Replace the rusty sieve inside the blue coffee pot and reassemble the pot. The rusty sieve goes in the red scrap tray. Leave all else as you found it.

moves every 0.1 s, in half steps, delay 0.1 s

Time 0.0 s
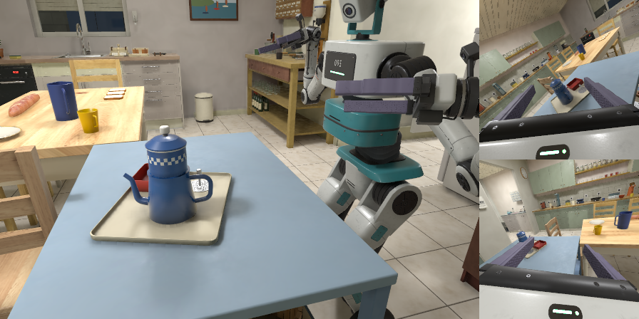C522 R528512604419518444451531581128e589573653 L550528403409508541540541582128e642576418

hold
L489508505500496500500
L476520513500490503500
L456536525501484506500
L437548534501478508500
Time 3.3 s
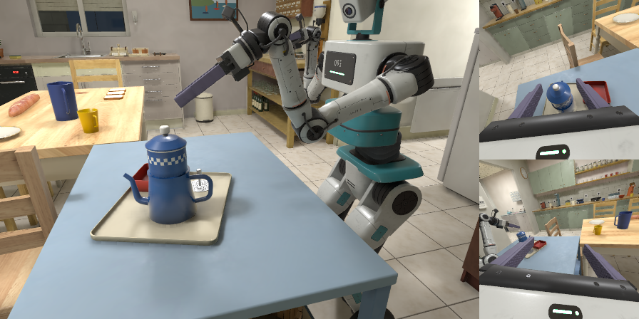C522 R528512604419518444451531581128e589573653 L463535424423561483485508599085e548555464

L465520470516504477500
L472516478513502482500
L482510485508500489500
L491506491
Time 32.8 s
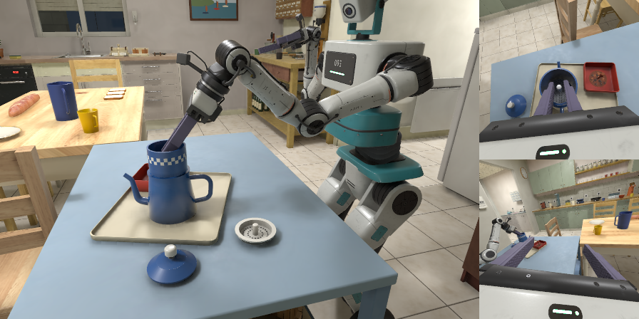C522 R528512604419518444451531581128e589573653 L457563419440580493488500599025e547551460

L505438496
L515438493500500500527
L536456484499496502500
L557480474499492502500
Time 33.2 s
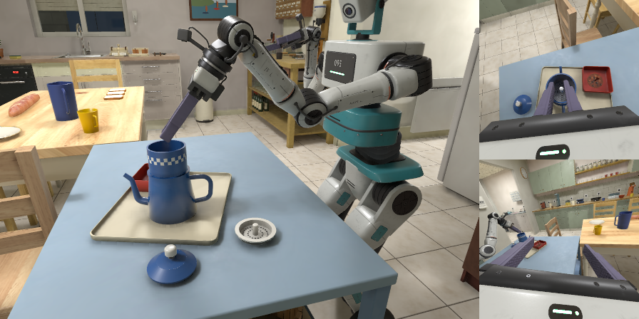C522 R528512604419518444451531581128e589573653 L461551417440580492486500599025e545546459

L576506465499490502500e511542512
L586526458498488503500e511546530
L586546461500486503500e516554529
L583560463499486502500
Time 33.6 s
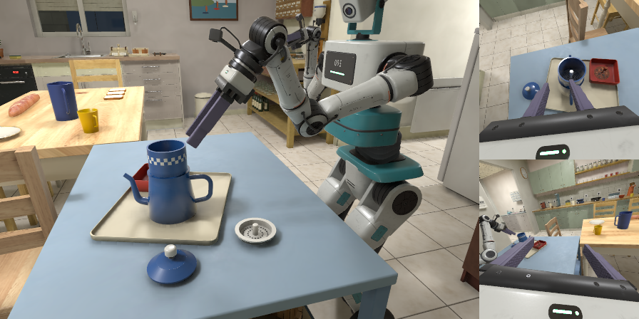C522 R528512604419518444451531581128e589573653 L478555409439578486478500597052e548556463

L573572466499488502500
L566578468500488500500
L565582470500488500500
L562582471499488502500
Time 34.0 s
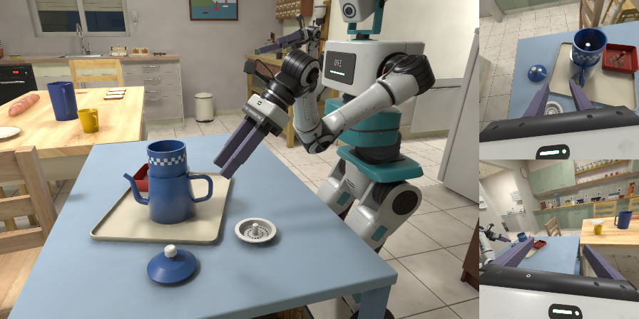C522 R528512604419518444451531581128e589573653 L494571402439577480469500595052e556571466

L560580471499488502500
L557574474499490502500e546554515
L547558479499492502500e539542510
L530540485500494500500
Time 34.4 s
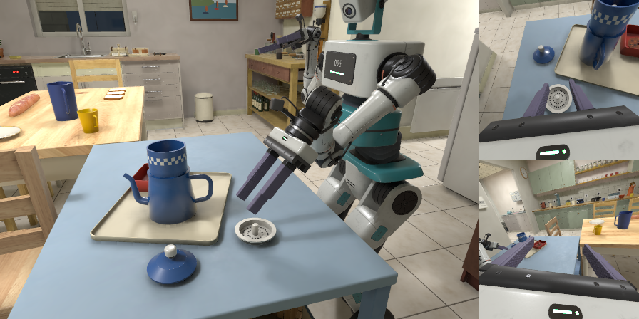C522 R528512604419518444451531581128e589573653 L506587396439575475462500592052e565582470

L515520493
hold
hold
hold
hold
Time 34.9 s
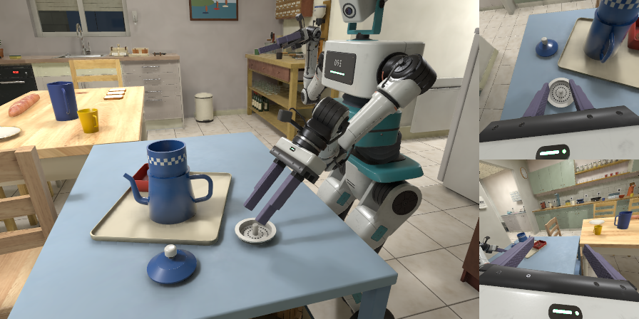C522 R528512604419518444451531581128e589573653 L508589396440575474461500592052e567583471

L498516499
L498532499
L499538502
L499532502
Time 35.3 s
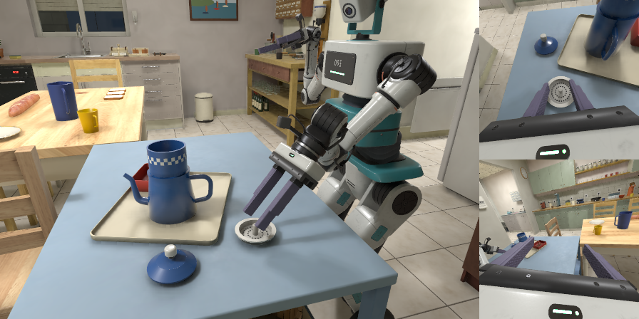C522 R528512604419518444451531581128e589573653 L507595396440575474461500592052e569585472

L500518500
hold
hold
L502500501500500500460
L500500500500500500460
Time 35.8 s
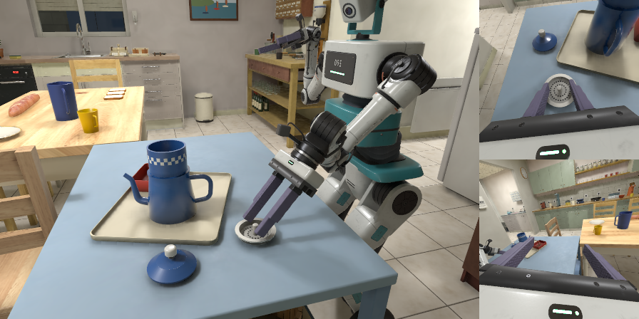C522 R528512604419518444451531581128e589573653 L507597396440575474461500592052e570586473

L500500500500500500460
L500500500500500500460
hold
hold
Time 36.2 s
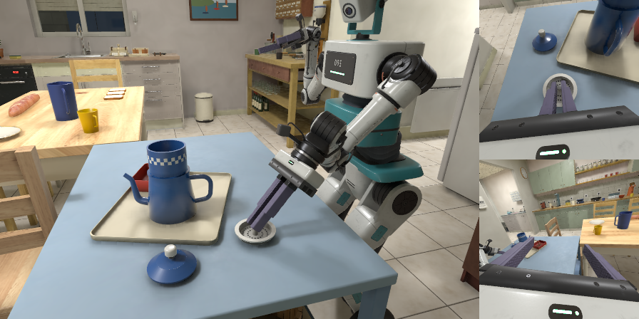C522 R528512604419518444451531581128e589573653 L507597396440575474461500592012e570586473

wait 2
L500480500
L497454500
L487430505500502500500
L475416512500506500500e465464470
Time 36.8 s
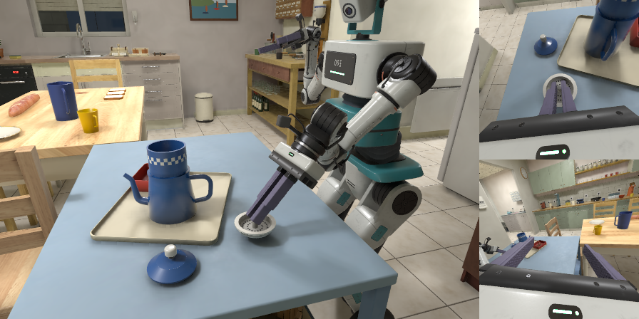C522 R528512604419518444451531581128e589573653 L506588396439575474461500592012e565582471

L465408515500508500500e460456467
L457406519500510500500e455446471
L453404521500512500500e454438475
L452406523499512502500e457432477
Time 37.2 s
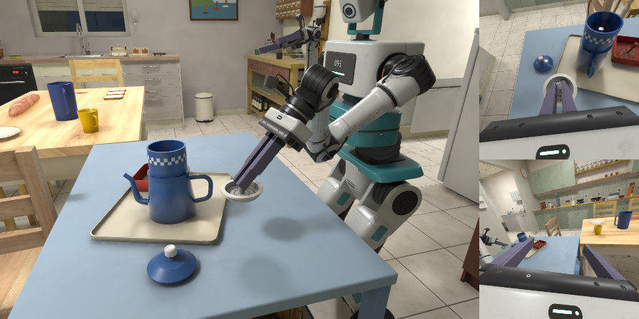C522 R528512604419518444451531581128e589573653 L497568400438576479468500595012e556570464

L446412525500512503500e463434484
L437420531502512501500e461426500
L424434535500512500500e464426514
L414450539499512502500e474440516
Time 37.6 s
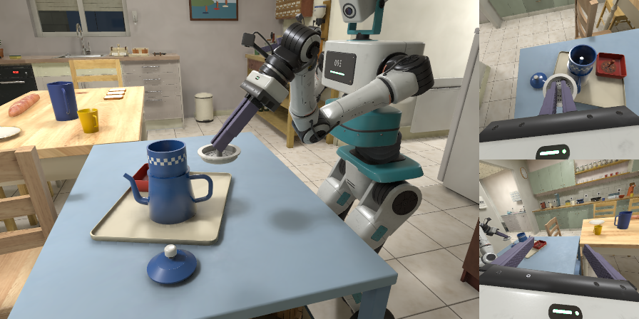C522 R528512604419518444451531581128e589573653 L483550407436576485477500597012e547554463

L407470542499512502500
L406486544499512502500
L412498541500510503500
L424504535500508503500
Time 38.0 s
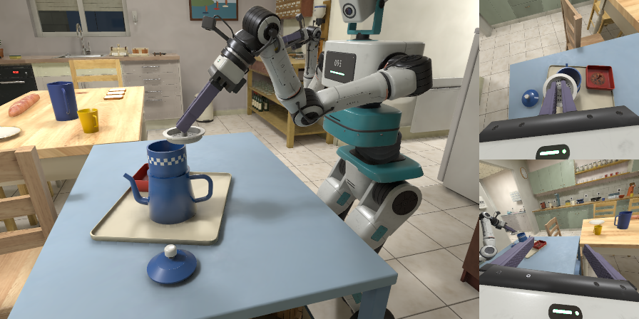C522 R528512604419518444451531581128e589573653 L464546416436576490485500599012e544544465

L449518523
L475526512500502503500
L490522503
hold
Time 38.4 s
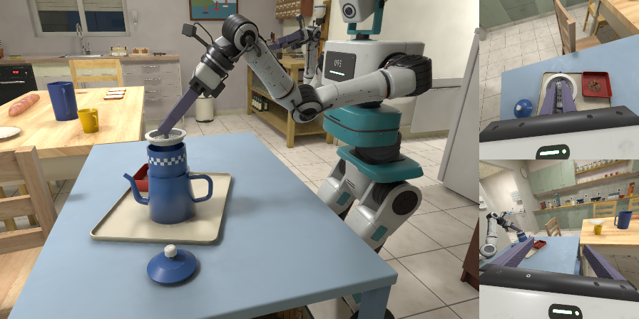C522 R528512604419518444451531581128e589573653 L456550419434575492488500599012e544544466

hold
hold
L500512500
L500524500
L500528500
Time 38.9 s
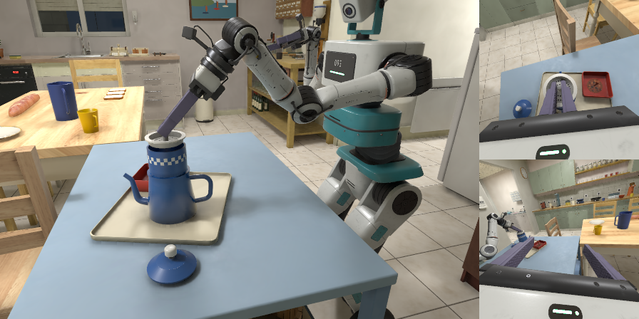C522 R528512604419518444451531581128e589573653 L456552419434575492488500599012e544546466

L500524500
L500512500
hold
hold
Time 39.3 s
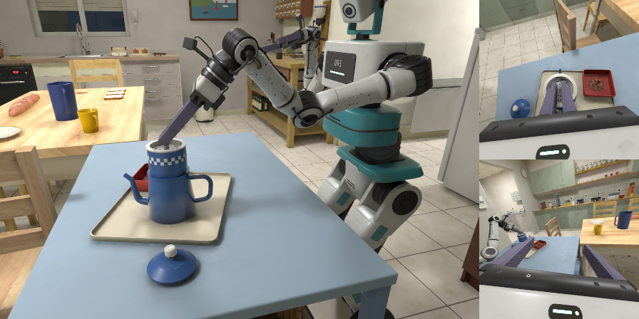C522 R528512604419518444451531581128e589573653 L456555419434575492488500599012e545548467

L500504500498500499518
hold
hold
hold
L500500500
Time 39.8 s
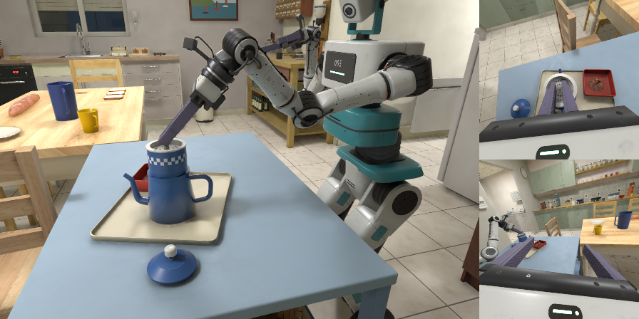C522 R528512604419518444451531581128e589573653 L456556419435575492488500599030e545549467

hold
hold
hold
L500478500
L501458496
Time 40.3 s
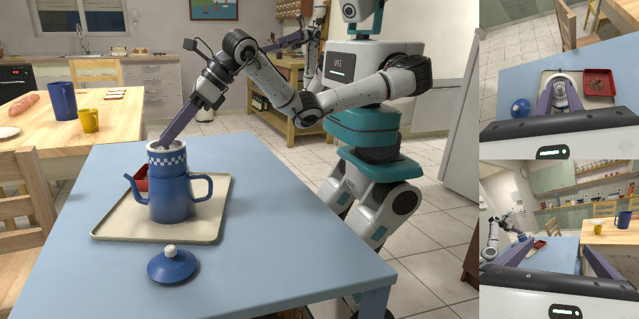C522 R528512604419518444451531581128e589573653 L456556419435575492488500599030e545548467

L504452481500498500500
L508464464500496500522
L513486436502492501500
L517508414502488501500
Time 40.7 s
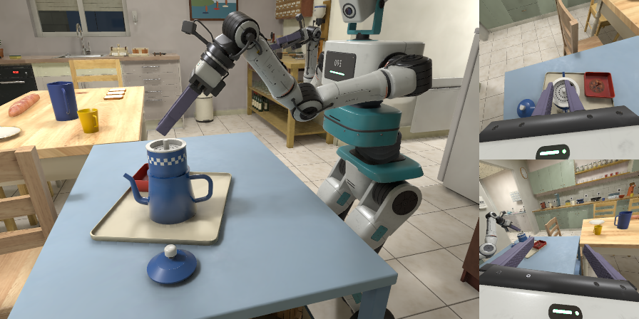C522 R528512604419518444451531581128e589573653 L458547413435575490486500599030e544541461

L520530406499486502500
L519550411499486502500
L517566417499488502500
L515574423499488502500
